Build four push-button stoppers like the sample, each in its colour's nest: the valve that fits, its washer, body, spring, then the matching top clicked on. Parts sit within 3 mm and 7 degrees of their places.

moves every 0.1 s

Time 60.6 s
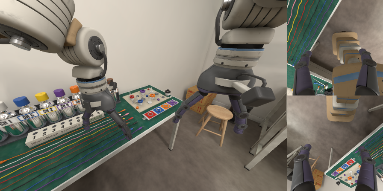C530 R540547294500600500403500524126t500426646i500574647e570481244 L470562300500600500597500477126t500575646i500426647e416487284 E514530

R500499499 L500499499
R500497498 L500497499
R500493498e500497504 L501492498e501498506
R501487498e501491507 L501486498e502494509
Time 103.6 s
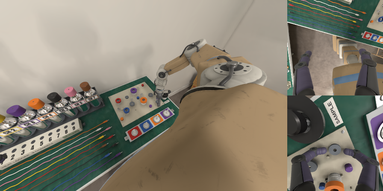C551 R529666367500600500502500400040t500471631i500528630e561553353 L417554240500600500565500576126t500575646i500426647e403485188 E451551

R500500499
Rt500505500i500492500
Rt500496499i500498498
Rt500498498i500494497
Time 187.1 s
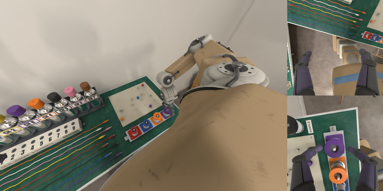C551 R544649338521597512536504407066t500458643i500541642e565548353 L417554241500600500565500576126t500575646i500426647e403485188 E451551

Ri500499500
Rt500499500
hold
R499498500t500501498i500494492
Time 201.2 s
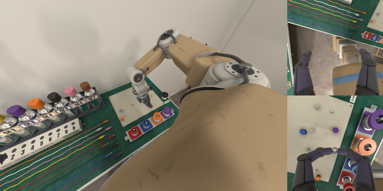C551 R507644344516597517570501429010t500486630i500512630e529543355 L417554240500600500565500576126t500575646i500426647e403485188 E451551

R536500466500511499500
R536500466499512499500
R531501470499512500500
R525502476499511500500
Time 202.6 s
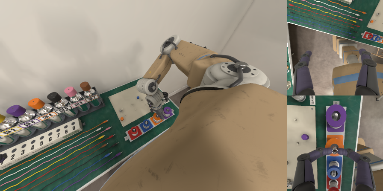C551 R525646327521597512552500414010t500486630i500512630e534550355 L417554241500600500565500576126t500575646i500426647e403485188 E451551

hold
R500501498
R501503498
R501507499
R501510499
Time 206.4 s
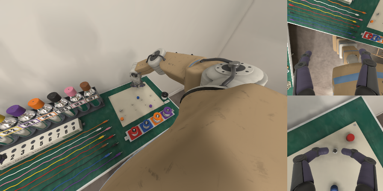C551 R487660407499589546600500502030t500476630i500523631e520561348 L417554240500600500565500576126t500575646i500426647e403485187 E451551

R500501498
hold
hold
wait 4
R501497498
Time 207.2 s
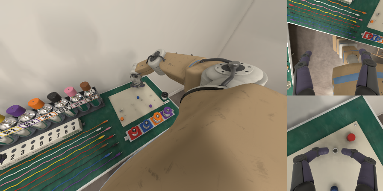C551 R487661407499588547600500502030t500476630i500523631e520561348 L417554240500600500565500576126t500575646i500426647e403484188 E451551

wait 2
R501498498
hold
R501499498t500507500i500494500
R500504498t500502500i500498500
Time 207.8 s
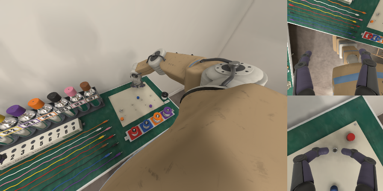C551 R487661407499588547600500502027t500478630i500522631e521561348 L417554240500600500565500576126t500575646i500426647e403484188 E451551

R500509498t500503499i500496498
R501507498t500508500i500495500
hold
Rt500502501i500496501
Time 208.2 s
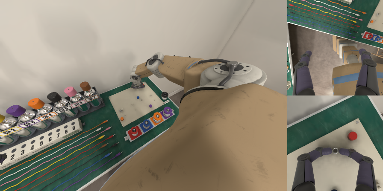C551 R487664407499588547600500502016t500484630i500517630e519564346 L417554240500600500565500576126t500575646i500426647e403484188 E451551

Rt500498500i500498500
Rt500498499i500497499
Rt500502498i500495497
R500493499500502500500t500505497i500492496
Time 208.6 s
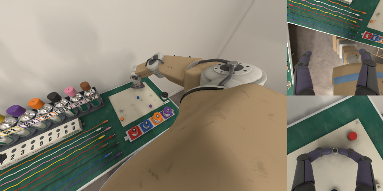C551 R487664407499588547600500502013t500485629i500514630e519564346 L417554240500600500565500576126t500575646i500426647e403484188 E451551

R501486498500505500500
R502475496501511500500t500505498
R505468492500516500500
R512464484500518499500
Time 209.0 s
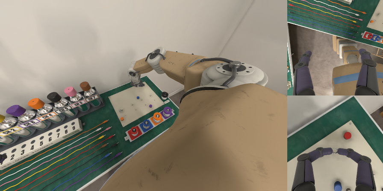C551 R488656406505588547599501488010t500486629i500513630e520558349 L417554240500600500565500576126t500575646i500426647e403484188 E451551

R520466475500518499500i500493497
R526473469500519499500
R530481465500519500500
R532488462500519500500
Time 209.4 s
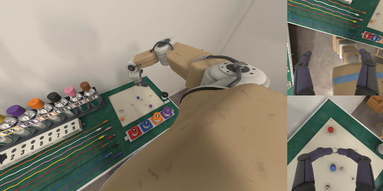C551 R498645394517588544592501462010t500486629i500513630e528551353 L417554240500600500565500576126t500575646i500426647e403484188 E451551

R532493462499518499500e508493503
R533497461499519499500e501489502
R532498462499519499500e497488501
R533498461499519499500e498489501
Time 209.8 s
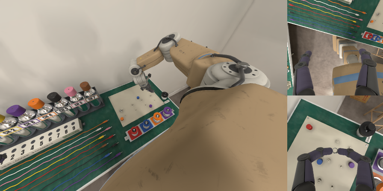C551 R511643378527588538580501440010t500486629i500513630e532547355 L417554240500600500565500576126t500575646i500426647e403485188 E451551

R533498460499519499500e499490501
R534499460500520499500e500493501
R533499461500519499500e498495500
R534499461499519499500e504497501
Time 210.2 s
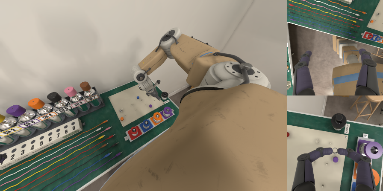C551 R523643364535588531563502422010t500486629i500513630e532543355 L417554240500600500565500576126t500575646i500426647e403485188 E451551

R534499461499519499500
R534500461499519499500
R532500462499519499500
R528501467499519499500
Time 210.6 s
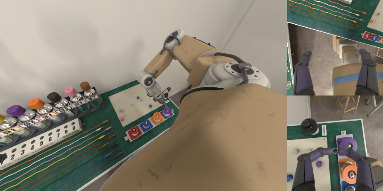C551 R537644348542588520540501409010t500486629i500513630e537545356 L417554240500600500565500576126t500575646i500426647e403485188 E451551

R522502474500518500500
R513503484500512500500
R507504492499506500500
R502503497499502499500
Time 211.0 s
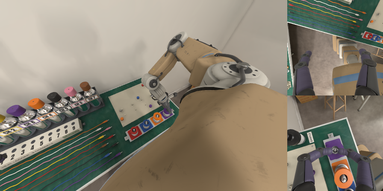C551 R545645339546588510520501402010t500486629i500513630e541548356 L417554241500600500565500576126t500575646i500426647e403485188 E451551

R500500498
hold
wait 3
R500499499
R500499500
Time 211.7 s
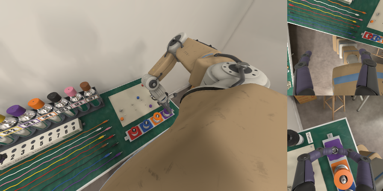C551 R545646338546588509519500402010t500486629i500513630e541548356 L417554241500600500565500576126t500575646i500426647e403485188 E451551

hold
R500499499
hold
hold
R499500499
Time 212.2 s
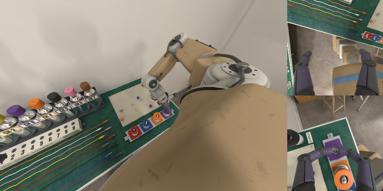C551 R545646339546588509519500402010t500486629i500513630e541548356 L417554241500600500565500576126t500575646i500426647e403485188 E451551

R499503499
R499507498
R500510498
R500508499
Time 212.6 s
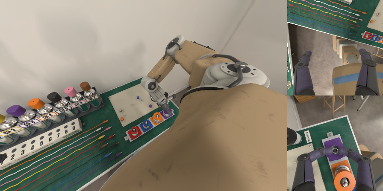C551 R545650339546588509519500402010t500486629i500513630e540550355 L417554241500600500565500576126t500575646i500426647e403485188 E451551

R500506499
hold
hold
hold
Rt500502499i500496499
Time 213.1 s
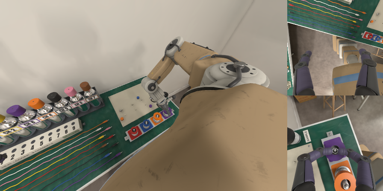C551 R545651339546588509519500402010t500486629i500513630e539551355 L417554240500600500565500576126t500575646i500426647e403485188 E451551

R501497499t500499500i500499500
Rt500498500i500502500
R499496499t500496500i500504500
R492493499500498501500t500492500i500509500
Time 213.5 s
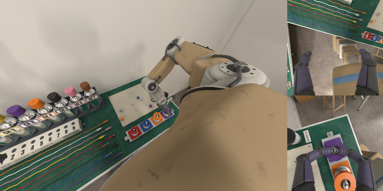C551 R545651339546588509519500402015t500484629i500515630e539551355 L417554240500600500565500576126t500575646i500426647e403485188 E451551

R483490500499496502500e489490501
R469491500497492503500
R456494501496488505500
R450496502496486506500
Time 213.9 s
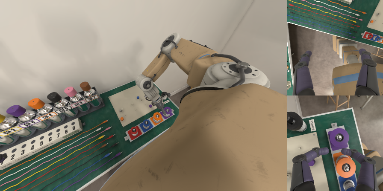C551 R532648339541591510530497405029t500477629i500523631e532548355 L417554241500600500565500576126t500575646i500426647e403485188 E451551

R449497502496486506500
R452498501495486505500
R451498502495486506500
R450498502496486506500
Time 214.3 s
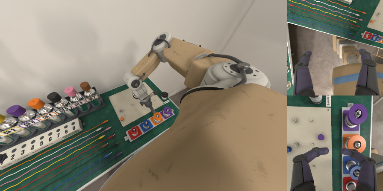C551 R514648341533594511547494412030t500476629i500523631e522546353 L417554240500600500565500576126t500575646i500426647e403485188 E451551

R451498502496486506500
R450498502495485506500
R451499502495485506500e478495490
R450499502496486507500
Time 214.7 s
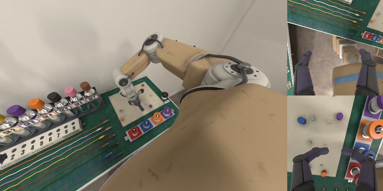C551 R492648342523597510565493425030t500476629i500523631e512545349 L417554240500600500565500576126t500575646i500426647e403485188 E451551

R451498503496486507500
R451500503496486506500
R452504502496486506500
R455513502495486506500
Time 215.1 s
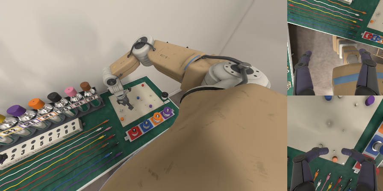C551 R468649344511599507581495442030t500476629i500523631e502546342 L417554240500600500565500576126t500575646i500426647e403485188 E451551

R461521502495486507500
R475526502496486507500
R488527501496487506500
R497521500498490505500
